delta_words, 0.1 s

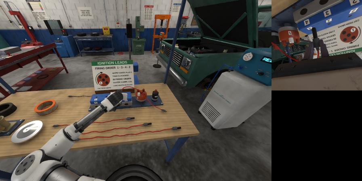R -113 466 543, 1 56 83, -100 -6 5, 20. Base. Camera 655, 0 62 79, 100 0 0

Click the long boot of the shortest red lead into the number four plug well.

R right 15 away 53 tipaway 4 ccw 3 tipright 3 close 20 B500500500
